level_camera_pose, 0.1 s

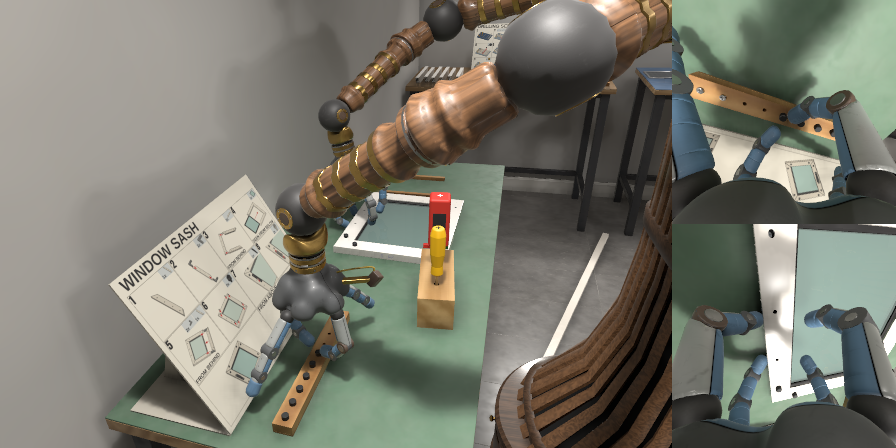R 35 623 1248, 21 97 -8, 40 -16 -90, 84, tips 0 -52 179, 52 0 179, 0 52 179, -52 0 179. L -70 618 706, 1 100 1, 73 0 -68, 22, tips 0 21 163, 146 0 158, 0 -21 163, -146 0 157. Base. Camera 653, -3 46 89, 100 6 0
R509656562521597492540484410084t500500500i500500500m500500500r500500500 L482655426501600501573500432022t500500500i500500500m500500500r500500500 B500500500

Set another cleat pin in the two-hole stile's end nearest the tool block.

R509656562522597492540483410084i499500500m500499500 L482658427500600500573500432022t500499500
